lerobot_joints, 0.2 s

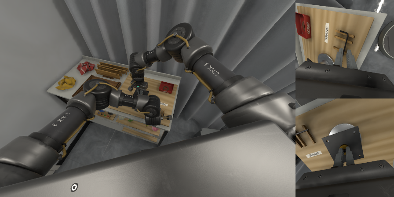R joints 94 -3 -132 71 -50 17 -156, 577 -63 110, 0 0 -100, 59 81 0, 9. L joints 70 -16 -111 93 -67 -49 -106, 393 -141 69, 43 -26 -87, -74 45 -50, 13. Torso joints 871. Head -13 56. Camera 120 -16 715, 54 -13 -83, -23 -97 0
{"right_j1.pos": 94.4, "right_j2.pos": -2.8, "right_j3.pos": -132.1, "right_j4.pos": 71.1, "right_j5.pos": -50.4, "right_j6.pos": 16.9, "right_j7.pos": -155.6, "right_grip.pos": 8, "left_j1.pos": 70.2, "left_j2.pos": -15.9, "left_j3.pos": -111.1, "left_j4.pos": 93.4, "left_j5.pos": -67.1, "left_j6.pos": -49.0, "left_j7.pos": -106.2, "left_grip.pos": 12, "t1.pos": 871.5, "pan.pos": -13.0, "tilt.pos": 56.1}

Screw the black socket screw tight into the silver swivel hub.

{"right_j1.pos": 93.3, "right_j2.pos": -1.9, "right_j3.pos": -129.1, "right_j4.pos": 70.4, "right_j5.pos": -53.4, "right_j6.pos": 15.4, "right_j7.pos": -144.7, "right_grip.pos": 0, "left_j1.pos": 70.2, "left_j2.pos": -15.9, "left_j3.pos": -111.1, "left_j4.pos": 93.3, "left_j5.pos": -67.1, "left_j6.pos": -49.0, "left_j7.pos": -106.1, "left_grip.pos": 12, "t1.pos": 871.5, "pan.pos": -12.9, "tilt.pos": 56.0}
